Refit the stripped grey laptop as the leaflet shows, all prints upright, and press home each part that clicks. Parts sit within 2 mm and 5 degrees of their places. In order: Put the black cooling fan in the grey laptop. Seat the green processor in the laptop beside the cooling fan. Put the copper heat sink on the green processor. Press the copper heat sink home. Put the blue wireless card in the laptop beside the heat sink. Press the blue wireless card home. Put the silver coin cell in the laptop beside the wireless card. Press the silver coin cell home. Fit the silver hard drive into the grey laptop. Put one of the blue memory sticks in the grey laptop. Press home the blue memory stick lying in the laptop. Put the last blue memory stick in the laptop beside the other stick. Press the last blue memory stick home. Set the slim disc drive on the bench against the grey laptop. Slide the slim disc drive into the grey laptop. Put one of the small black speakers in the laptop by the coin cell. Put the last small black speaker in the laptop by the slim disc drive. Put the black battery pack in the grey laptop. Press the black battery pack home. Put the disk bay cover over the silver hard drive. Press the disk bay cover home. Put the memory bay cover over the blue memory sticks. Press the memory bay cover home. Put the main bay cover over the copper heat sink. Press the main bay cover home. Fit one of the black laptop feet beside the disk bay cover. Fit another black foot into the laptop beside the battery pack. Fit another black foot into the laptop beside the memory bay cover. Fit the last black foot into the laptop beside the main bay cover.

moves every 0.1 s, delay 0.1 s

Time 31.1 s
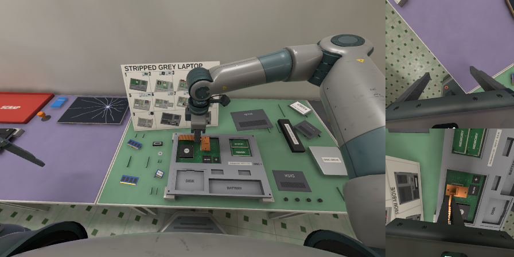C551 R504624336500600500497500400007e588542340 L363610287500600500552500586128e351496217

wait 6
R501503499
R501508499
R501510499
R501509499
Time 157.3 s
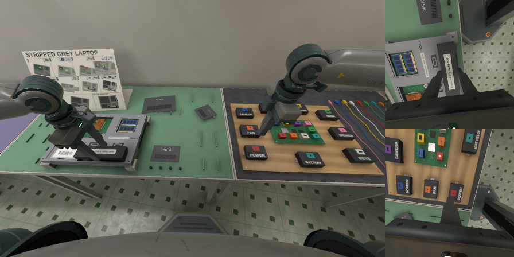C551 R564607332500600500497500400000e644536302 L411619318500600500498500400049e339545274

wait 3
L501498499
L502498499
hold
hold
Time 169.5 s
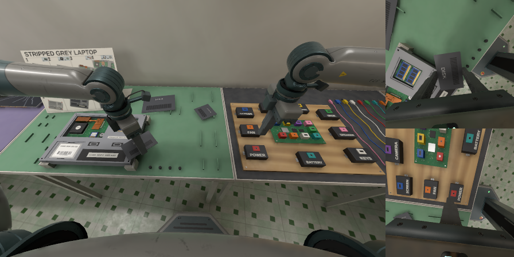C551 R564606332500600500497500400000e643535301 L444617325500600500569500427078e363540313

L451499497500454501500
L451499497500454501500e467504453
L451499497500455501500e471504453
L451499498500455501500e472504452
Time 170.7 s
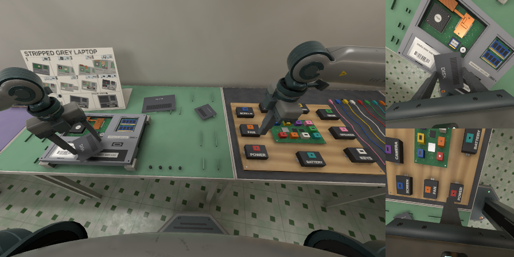C551 R564606332500600500497500400000e644535301 L394617324500600499570500571078e336547265

L452499498500455501500
L453500498501457501500
L459502498501462501500
L467505498501469501500
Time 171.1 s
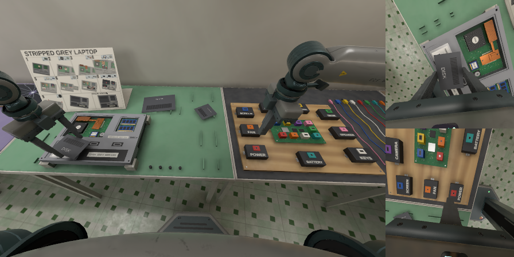C551 R564606332500600500497500400000e644535301 L378617323500600499525501597078e334550253

L479510499500480500500
L490514499500490500500
L497511499
hold
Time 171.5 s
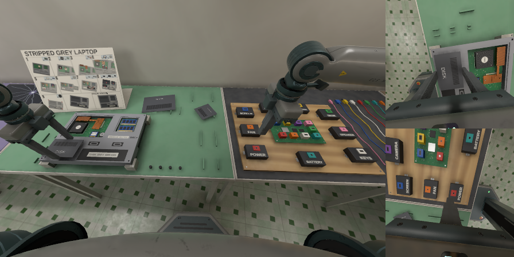C551 R564606332500600500497500400000e644535302 L371621323500600499502501600078e333551247

hold
L501499499
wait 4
L502498499
hold
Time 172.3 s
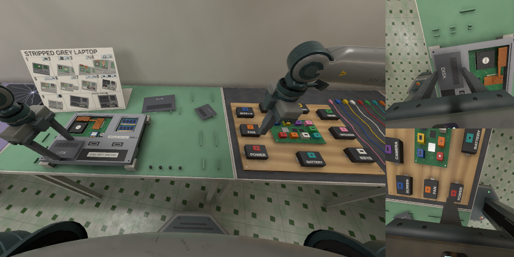C551 R564606332500600500497500400000e644535301 L371622323500600500502500600078e333551247

hold
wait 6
L500500499
L500501499500499500500
L500503499
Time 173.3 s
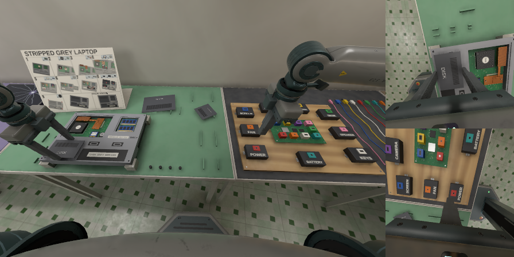C551 R564606332500600500497500400000e644535301 L371622323500600500502500600078e333551247

L500504499
hold
hold
hold
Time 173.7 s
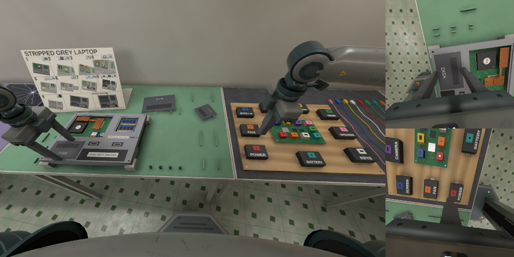C551 R564606332500600500497500400000e644535301 L371623323500600500501500600078e333551247

L501499499501500500510
L501499499501500500507
L500498499
L500495500
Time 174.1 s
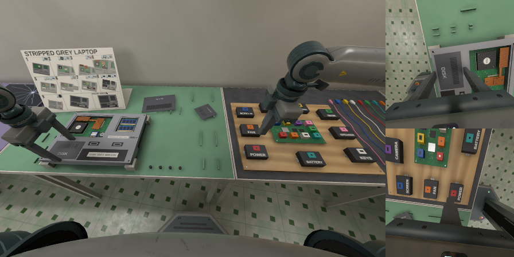C551 R564606332500600500497500400000e644535302 L371623323500600500501500600085e333551247

L500492500
L501492500
hold
hold
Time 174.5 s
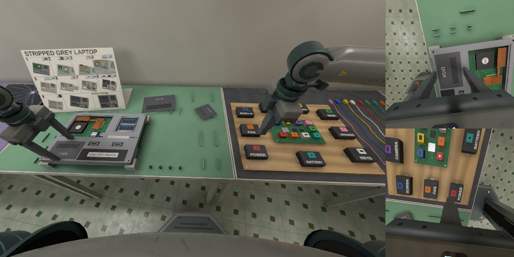C551 R564606332500600500497500400000e644535301 L371622323500600500501500600085e333551247

hold
L500500499499501500460
L500500498499501501460
L500500498499501501460
L500501499500500500475
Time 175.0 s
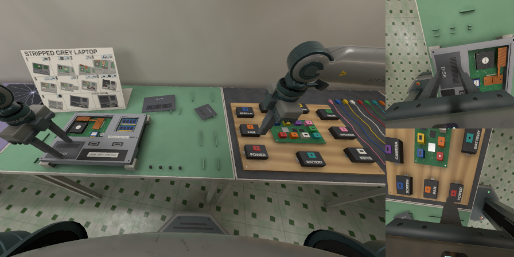C551 R564606332500600500497500400000e644535302 L371622323500600499502501600045e333551247

L500505499500500500500
L500509499
L500511499
L501511499
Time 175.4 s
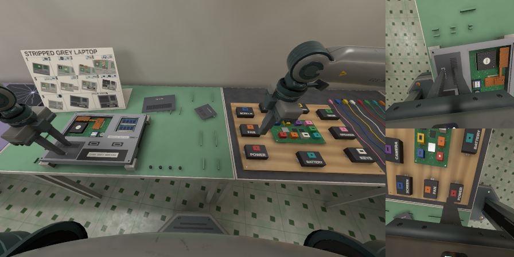C551 R564606332500600500497500400000e644535302 L370623323500600499503501600030e333551247

L501514499
L500517499
L500517499
L500516499
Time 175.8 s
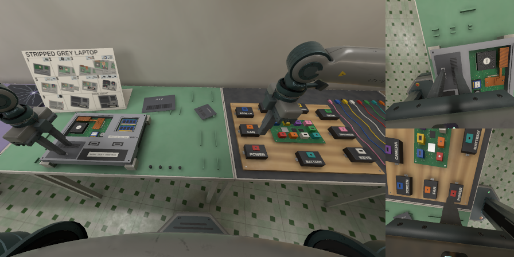C551 R564606332500600500497500400000e643535302 L370624324499600500503500600030e332551249

L500511499
L500505499
L500499499
L501493499
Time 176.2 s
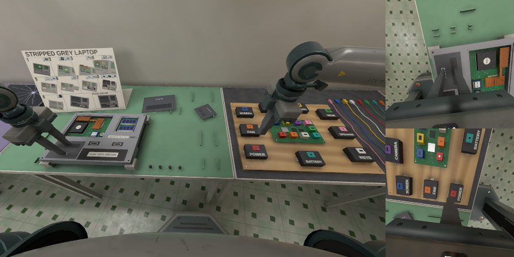C551 R564606332500600500497500400000e643535302 L370624324499600500502501600030e333551248

L501486499
L501481498
L501484498
hold
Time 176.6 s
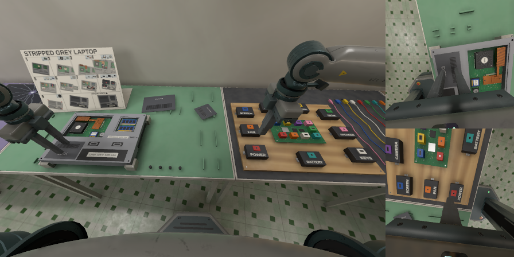C551 R564606332500600500497500400000e644535301 L371620323500600499502501600030e333551247

hold
hold
B500501500
B499507500
B497517500
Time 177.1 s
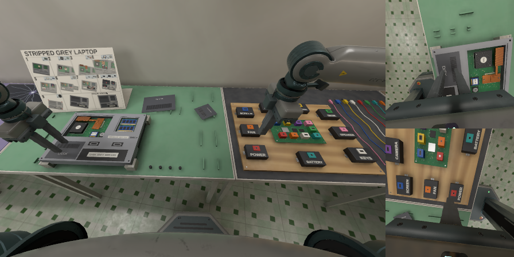C551 R564606332500600500497500400000e644535301 L370618323500600499502501600030e333550247

B495531500
B494543500
B492553500
B491560500
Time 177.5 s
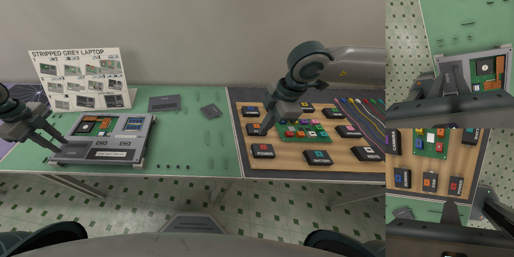C551 R564606332500600500497500400000e642535301 L370618323499600499502501600030e332551247

B490565500
B490567500
B490565500
B491561500
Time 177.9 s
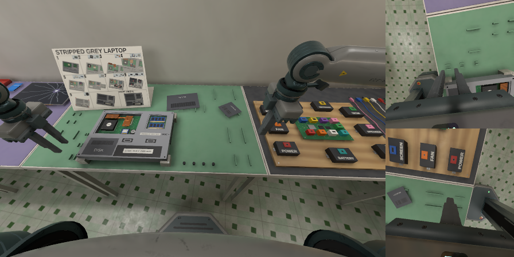C551 R564606332500600500497500400000e640535301 L370618323500600499502501600030e329551247

B492555501
B493547501
B495536500
B497524500
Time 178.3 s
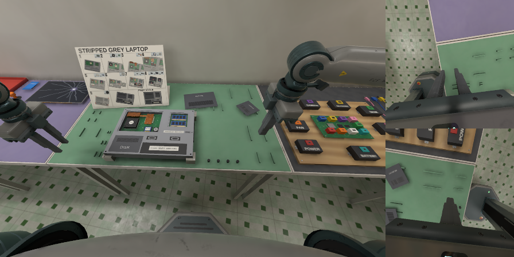C551 R565606332500600500497500400000e645535301 L371619323500600499502501600030e334550248

hold
hold
hold
hold
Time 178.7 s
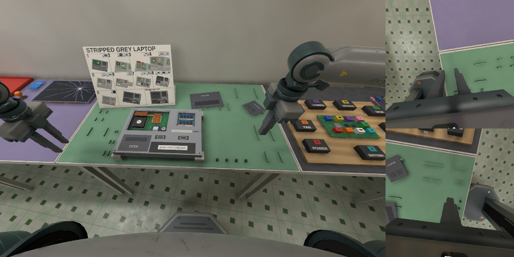C551 R565606332500600500497500400000e645535301 L371619323500600499502501600030e334550248

hold
hold
hold
hold
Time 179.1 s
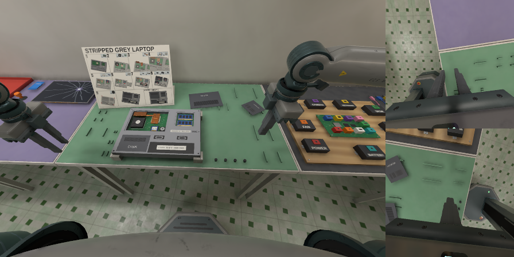C551 R564606332500600500497500400000e644535302 L371619323500600499502501600030e333551247

hold
R504501511500497500540 L505497500500509500500
R508504524500494500540 L510494502500519500500
R514507544500490500540 L517491504500531500500
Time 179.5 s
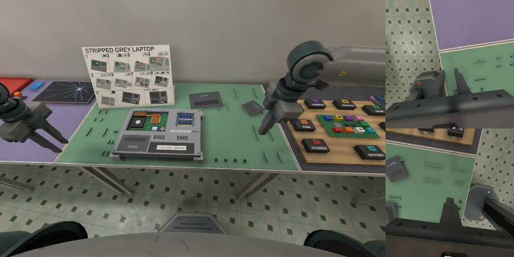C551 R565606332500600500497500400013e644535302 L371618323500600499504501600030e333550247

R519510558500487500540 L521489505500539500500
R522512569500485500540e488508516 L524488505500544500500
R523512573501484500524e485508519 L524488505500546500500
R524512574501483500500e481506522 L524488505500546499500
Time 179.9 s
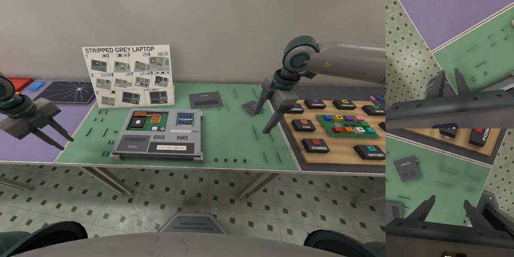C551 R570609350500600499511499401093e641538305 L377615325499600499544501590030e333550252

R524512575502483500500 L524488505500546499500
R523513573502482500500 L524488505500546499500
R522512570502482500500 L523488505500546500500
R519512562501484499500 L523488505500546500500e506492523
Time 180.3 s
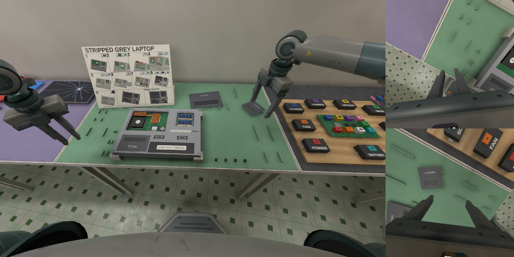C551 R577613375499600499530499405104e635541312 L385611327500600500584500554030e335548259

R516511551501487499500 L523488505500546500500
R512510537502492499500 L522489504500543500500
R509510525 L520490504500538500500
R505507514 L516492503500530500500
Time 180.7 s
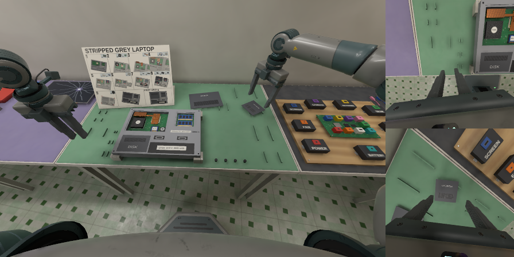C551 R583618393500600499545499411104e626544320 L392608329499600500600501504030e336547265

R503505506 L512493502500521500500
L507496500500512500500
R500501499
R500500499500500500500
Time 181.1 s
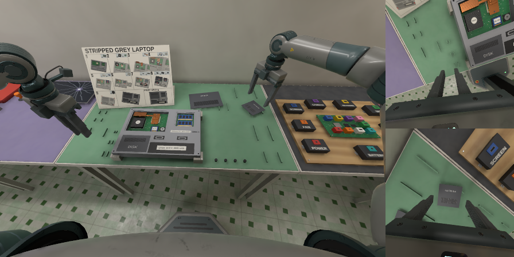C551 R584620397500600500546500411104e624546322 L397606330499600500597501475030e337546270

hold
R500499499
hold
hold
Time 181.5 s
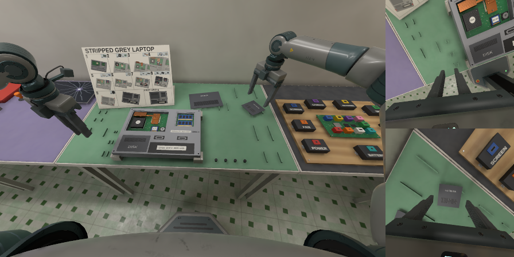C551 R584620397500600500546500411104e624546322 L397606330499600500596501474030e337546270

hold
R500498499
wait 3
R500510499
R499520499500499501500
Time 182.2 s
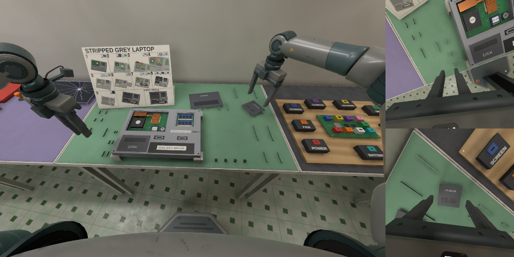C551 R584620397500600500546500411104e624546322 L397606330499600500596501474030e337546270

R499531498
R500534499
R500530499
R501522499
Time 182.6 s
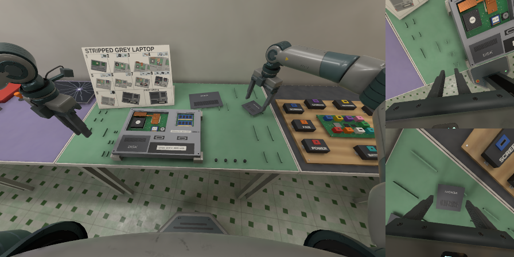C551 R583630397499600500547500412104e623550322 L397606330499600500596501474030e337546270

R500512499
hold
hold
hold
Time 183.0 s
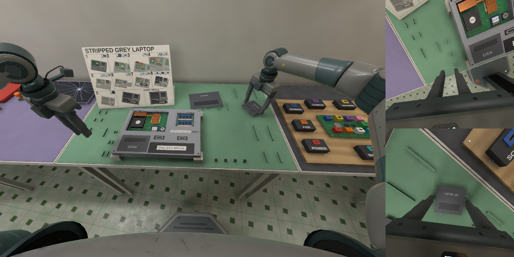C551 R583635397500600500547500412104e623553323 L397606330499600500596501474030e337546270

R501499498500500500475
hold
hold
hold
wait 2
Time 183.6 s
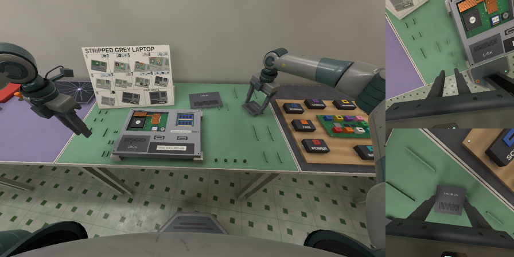C551 R583635397500600500547500412091e623553322 L397606330499600500596501474030e337546270

R497487499
R493476497500501500500
R480466493500507500500
R468465489500515500500e493480504
R457472485500527500500e488482508
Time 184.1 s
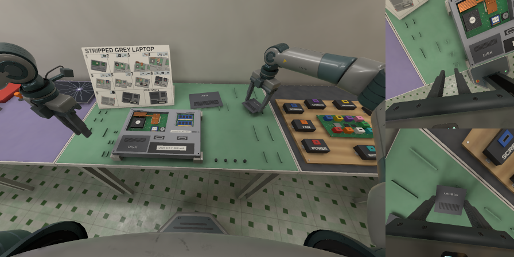C551 R581629396500600500545500411091e623550322 L397606330499600500596501474030e337546270

R450480483500536500500
R442489480500542500500
R436495477499544500500
R433497476500545501500
